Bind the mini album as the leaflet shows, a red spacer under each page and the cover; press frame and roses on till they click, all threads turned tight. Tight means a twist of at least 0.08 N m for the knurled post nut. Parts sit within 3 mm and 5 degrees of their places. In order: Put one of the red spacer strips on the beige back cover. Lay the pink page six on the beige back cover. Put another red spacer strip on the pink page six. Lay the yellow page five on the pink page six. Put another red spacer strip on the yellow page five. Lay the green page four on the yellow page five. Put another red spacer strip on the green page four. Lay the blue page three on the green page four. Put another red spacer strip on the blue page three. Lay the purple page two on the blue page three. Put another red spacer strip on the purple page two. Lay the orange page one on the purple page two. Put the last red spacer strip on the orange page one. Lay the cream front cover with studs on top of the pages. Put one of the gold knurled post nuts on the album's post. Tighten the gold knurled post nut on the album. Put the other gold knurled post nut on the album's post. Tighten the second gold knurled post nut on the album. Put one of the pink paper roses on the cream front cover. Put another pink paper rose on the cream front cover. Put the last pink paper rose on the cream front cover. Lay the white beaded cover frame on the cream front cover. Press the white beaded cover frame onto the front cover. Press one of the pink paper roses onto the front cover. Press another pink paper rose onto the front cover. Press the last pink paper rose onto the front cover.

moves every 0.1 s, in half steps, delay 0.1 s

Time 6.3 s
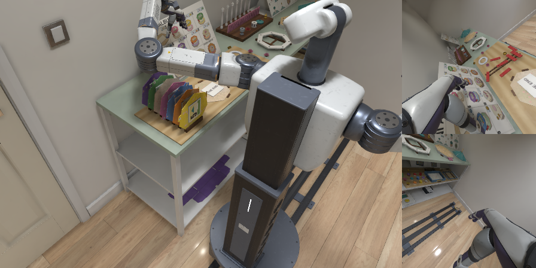C547 R717683495500600500535500594096t515488623i524605624m506606625r490540566l479539560e715641390 L476668570500600500437500422096t515512623i521394624m504394625r487393622l472396602e459643475

B500500537
B500500545
B500500551
B500500558
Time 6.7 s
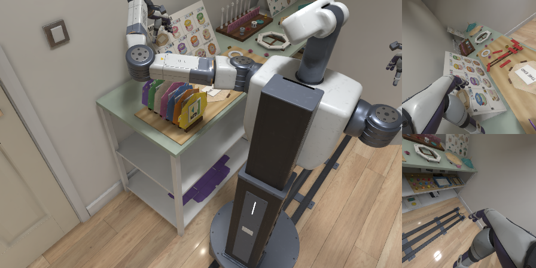C547 R708683510500600500525500597096t515488623i524605624m506606625r490540566l479539560e716641402 L460668558500600500445500416096t515512623i521394624m504394625r487393622l472396602e454643465

B500500564
B500500570
B500500575
B500500577
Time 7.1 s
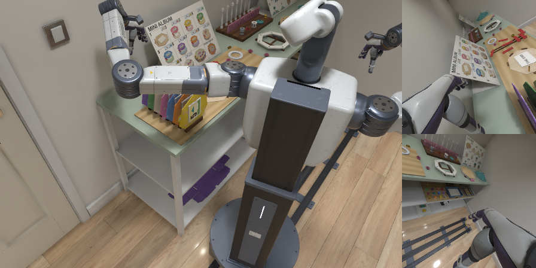C547 R687683533500600500506501600096t515488623i524605624m506606625r490540566l479539560e716641428 L435668534500600500462500408096t515512623i521394624m504394625r487393622l472396602e447643442

B500500581
B501500585
B501500586
B500499588
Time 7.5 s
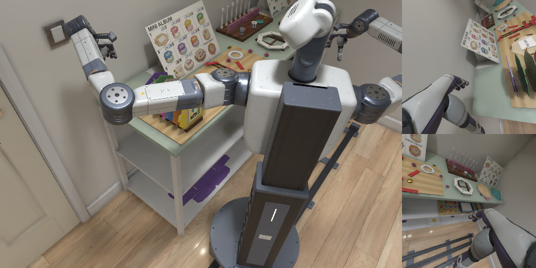C547 R656683556500600499483501598096t515488623i524605624m506606625r490540566l479539560e709641460 L411668498500600500485500401096t515512623i521394624m504394625r487393622l472396602e444643412

B500500588
B500500587
B500500586
B500500584
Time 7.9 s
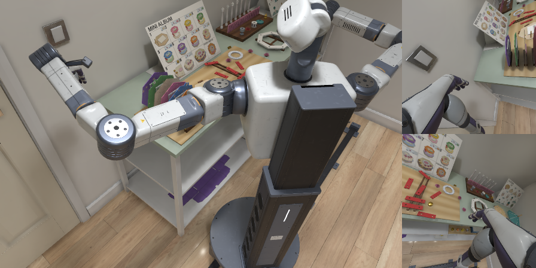C547 R619683572500600499459501591096t515488623i524605624m506606625r490540566l479539560e694641492 L395668454500600500510500400096t515512623i521394624m504394625r487393622l472396602e449643379

B500500580
B500500577
B500500574
B500499567
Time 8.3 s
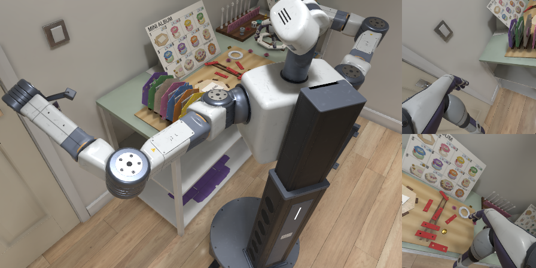C547 R577683577500600499437501578096t515488623i524605624m506606625r490540566l479539560e667641522 L391668407500600500535500406096t515512623i521394624m504394625r487393622l472396602e464643345

B500499563
B501500556
B501500550
B500500543
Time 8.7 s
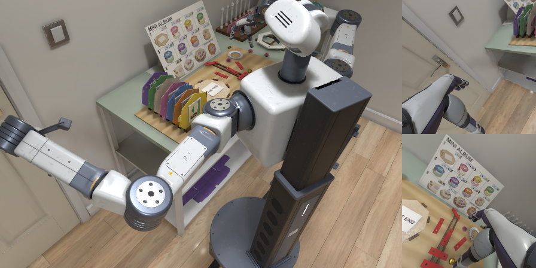C547 R553683576500600500426500567096t515488623i524605624m506606625r490540566l479539560e652641534 L394668380500600500548500412096t515512623i521394624m504394625r487393622l472396602e474643331

B499500535
B500500527
B500500518
B500500511
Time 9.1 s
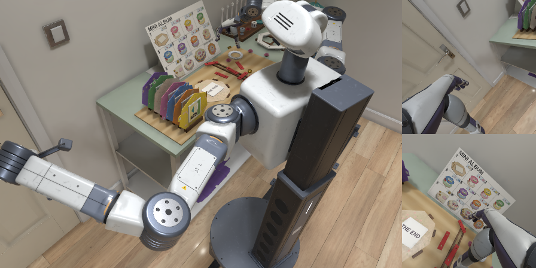C547 R538682573500600500420500560096t515488623i524605624m506606625r490540566l479539560e639641541 L399668362500600500557500418096t515512623i521394624m504394625r487393622l472396602e484643321

hold
hold
hold
R500504500 L500504500
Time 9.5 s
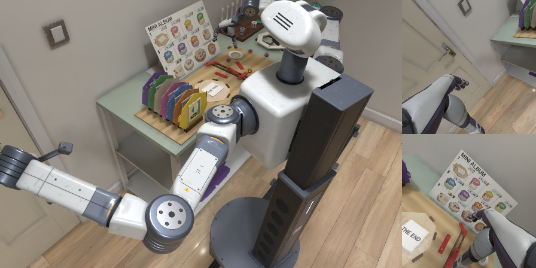C547 R536683573500600500419500559096t515488623i524605624m506606625r490540566l479539560e637641542 L399668360500600500557500418096t515512623i521394624m504394625r487393622l472396602e486643319

R500516500e500516500 L500516500e500516500
R500534500e500534500 L500534500e500534500
R500546500e500546500 L500544500e500548500
R500542500e500544500 L500542500e500544500
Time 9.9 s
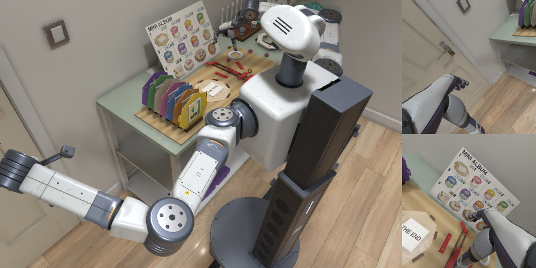C547 R536688573500600500419500559096t515488623i524605624m506606625r490540566l479539560e637646542 L399673360500600500557500418096t515512623i521394624m504394625r487393622l472396602e486648319

R500528500e500532500 L500530500e500532500
R500514500
hold
hold
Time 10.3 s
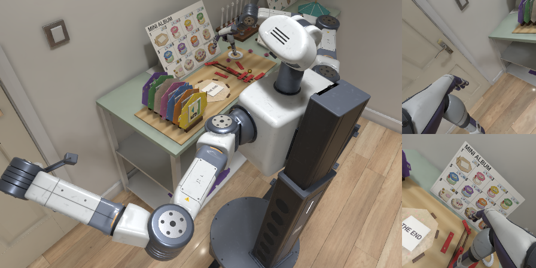C547 R536692573500600500419500559096t515488623i524605624m506606625r490540566l479539560e637651542 L399677360500600500557500418096t515512623i521394624m504394625r487393622l472396602e486652319

hold
hold
R500510500t500503501i500496501m500496500
R498520500t500512501i500485501m500488500
R497540503m500488500
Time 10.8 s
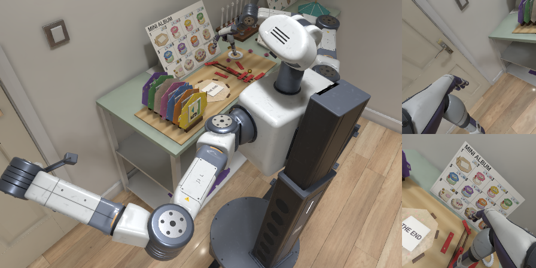C547 R536692573500600500419500559096t515488623i524604625m506605625r490540566l479539560e637651542 L399677360500600500557500418096t515512623i521394624m504394625r487393622l472396602e486652319

R495552503t500512500i500491500m500488500
R497564503t500514501i500495500r500500499l500500499
R495566503t500504500i500499500r499500500l501500500
R497568503m500499500r499500500
